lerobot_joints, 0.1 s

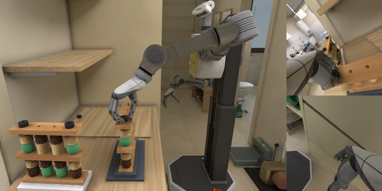R joints -34 17 -25 140 -3 -89 20, 223 -246 792, -38 0 -93, 93 2 -38, 104, tips 9 -10 133, 25 112 135, 7 113 135, -11 113 131. L joints 5 109 -25 94 92 -35 25, 524 732 1115, -1 1 -100, -96 -30 1, 21, tips 16 -34 134, 25 -70 135, 6 -72 135, -12 -65 131. Torso joints 807. Base. Camera 446 1361 1400, 2 -95 -31, -100 -2 -1
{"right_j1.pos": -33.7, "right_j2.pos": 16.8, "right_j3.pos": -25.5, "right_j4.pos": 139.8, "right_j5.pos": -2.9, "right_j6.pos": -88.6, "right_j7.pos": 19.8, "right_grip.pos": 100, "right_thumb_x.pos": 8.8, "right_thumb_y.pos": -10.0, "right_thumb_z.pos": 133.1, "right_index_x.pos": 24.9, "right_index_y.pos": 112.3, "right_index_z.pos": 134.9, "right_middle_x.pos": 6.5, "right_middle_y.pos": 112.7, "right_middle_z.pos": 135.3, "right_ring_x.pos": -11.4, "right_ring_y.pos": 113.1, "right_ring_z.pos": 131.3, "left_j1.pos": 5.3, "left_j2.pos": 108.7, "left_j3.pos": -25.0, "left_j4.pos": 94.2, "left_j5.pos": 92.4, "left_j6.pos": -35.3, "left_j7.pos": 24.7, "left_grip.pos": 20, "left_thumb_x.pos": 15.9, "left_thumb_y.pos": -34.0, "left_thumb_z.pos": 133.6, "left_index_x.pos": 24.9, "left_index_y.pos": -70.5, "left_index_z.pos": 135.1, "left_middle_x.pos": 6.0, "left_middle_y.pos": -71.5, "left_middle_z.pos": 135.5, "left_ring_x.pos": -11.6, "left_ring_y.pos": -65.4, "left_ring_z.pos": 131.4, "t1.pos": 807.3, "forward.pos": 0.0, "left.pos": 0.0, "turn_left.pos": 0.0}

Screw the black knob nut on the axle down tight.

{"right_j1.pos": -33.8, "right_j2.pos": 16.8, "right_j3.pos": -25.5, "right_j4.pos": 139.8, "right_j5.pos": -3.0, "right_j6.pos": -88.5, "right_j7.pos": 19.8, "right_grip.pos": 100, "right_thumb_x.pos": 8.8, "right_thumb_y.pos": -9.9, "right_thumb_z.pos": 133.1, "right_index_x.pos": 24.9, "right_index_y.pos": 112.2, "right_index_z.pos": 134.9, "right_middle_x.pos": 6.5, "right_middle_y.pos": 112.7, "right_middle_z.pos": 135.4, "right_ring_x.pos": -11.4, "right_ring_y.pos": 113.0, "right_ring_z.pos": 131.4, "left_j1.pos": 8.9, "left_j2.pos": 103.5, "left_j3.pos": -20.1, "left_j4.pos": 83.9, "left_j5.pos": 114.1, "left_j6.pos": -44.7, "left_j7.pos": -16.0, "left_grip.pos": 6, "left_thumb_x.pos": 17.7, "left_thumb_y.pos": -52.9, "left_thumb_z.pos": 127.0, "left_index_x.pos": 23.9, "left_index_y.pos": -58.1, "left_index_z.pos": 131.3, "left_middle_x.pos": 5.8, "left_middle_y.pos": -61.3, "left_middle_z.pos": 132.6, "left_ring_x.pos": -11.6, "left_ring_y.pos": -64.6, "left_ring_z.pos": 131.4, "t1.pos": 807.4, "forward.pos": -0.1, "left.pos": 0.1, "turn_left.pos": 0.0}
